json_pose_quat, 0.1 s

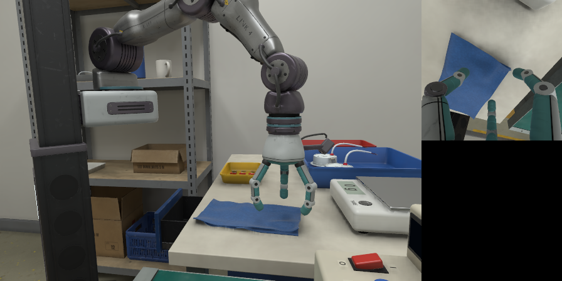R 223 -417 800, 0 1 -100, -78 -63 0, 75, tips 0 -46 124, 38 22 124, -38 22 124. Camera -153 -757 987, 54 83 -14, 83 -55 -3
{"arm": {"position": [0.223, -0.417, 0.800], "rotation": [0.003, -0.902, 0.431, 0.003], "gripper": 0.075, "thumb": [0.000, -0.046, 0.124], "index": [0.038, 0.022, 0.124], "middle": [-0.038, 0.022, 0.124]}}

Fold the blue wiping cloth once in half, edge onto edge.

{"arm": {"position": [0.220, -0.406, 0.798], "rotation": [0.003, -0.936, 0.351, 0.003], "gripper": 0.093, "thumb": [0.000, -0.054, 0.123], "index": [0.046, 0.026, 0.123], "middle": [-0.046, 0.026, 0.123]}}
